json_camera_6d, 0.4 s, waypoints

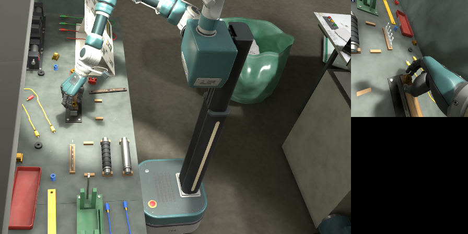R -430 -57 1759, -18 67 72, -57 53 -63, 33, tips 15 23 124, 24 71 126, 6 71 125, -10 40 66, -21 39 60. Base. Camera 1389, 18 -68 -72
{"arm": {"position": [-0.430, -0.057, 1.759], "rotation": [0.803, 0.524, -0.282, -0.567, 0.530, -0.631], "gripper": 0.033, "thumb": [0.015, 0.023, 0.124], "index": [0.024, 0.071, 0.126], "middle": [0.006, 0.071, 0.125], "ring": [-0.010, 0.040, 0.066], "little": [-0.021, 0.039, 0.060]}, "base": [0.000, 0.000, 0.000]}

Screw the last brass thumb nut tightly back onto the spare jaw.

{"arm": {"position": [-0.430, -0.058, 1.759], "rotation": [0.802, 0.526, -0.284, -0.570, 0.529, -0.629], "gripper": 0.018, "thumb": [0.015, 0.030, 0.124], "index": [0.024, 0.061, 0.126], "middle": [0.006, 0.063, 0.125], "ring": [-0.010, 0.040, 0.066], "little": [-0.021, 0.039, 0.060]}, "base": [0.000, 0.000, 0.000]}
